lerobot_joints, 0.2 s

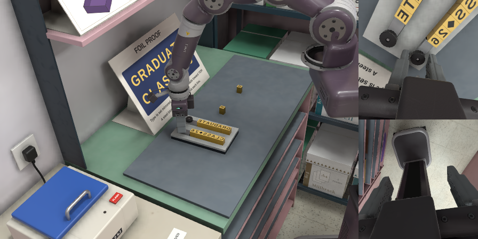R joints -27 -1 23 142 0 17 27, 237 -97 1153, 0 0 -100, 0 -100 0, 94. L joints 73 56 34 69 0 21 -163, 182 594 921, 0 0 -100, -100 -1 0, 32. Torso joints 909. Base. Camera -892 524 1783, 79 6 -61, 2 -100 -7
{"right_j1.pos": -26.9, "right_j2.pos": -1.4, "right_j3.pos": 23.2, "right_j4.pos": 141.6, "right_j5.pos": 0.0, "right_j6.pos": 16.7, "right_j7.pos": 26.9, "right_grip.pos": 100, "left_j1.pos": 73.2, "left_j2.pos": 56.2, "left_j3.pos": 34.0, "left_j4.pos": 68.5, "left_j5.pos": 0.1, "left_j6.pos": 21.2, "left_j7.pos": -162.9, "left_grip.pos": 34, "t1.pos": 909.0, "forward.pos": 0.0, "left.pos": 0.0, "turn_left.pos": 0.0}

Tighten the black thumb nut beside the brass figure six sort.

{"right_j1.pos": -26.8, "right_j2.pos": -1.5, "right_j3.pos": 23.2, "right_j4.pos": 141.7, "right_j5.pos": 0.1, "right_j6.pos": 16.6, "right_j7.pos": 26.7, "right_grip.pos": 100, "left_j1.pos": 73.2, "left_j2.pos": 51.3, "left_j3.pos": 34.8, "left_j4.pos": 72.3, "left_j5.pos": 0.1, "left_j6.pos": 21.7, "left_j7.pos": -161.1, "left_grip.pos": 34, "t1.pos": 909.1, "forward.pos": 0.1, "left.pos": 0.0, "turn_left.pos": 0.0}
